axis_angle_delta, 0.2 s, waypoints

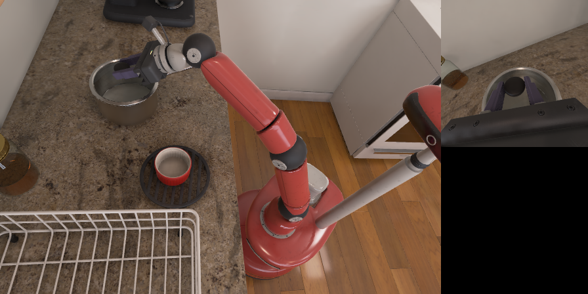R 318 -576 1051, 47 -74 -48, -85 -53 -1, 40. Camera 606 -81 1556, -49 -26 -83, -65 75 15

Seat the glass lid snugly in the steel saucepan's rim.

position: 0.2 -0.5 -0.9; rotation: 0.88 0.47 -0.07 0.8; gripper: 3.1
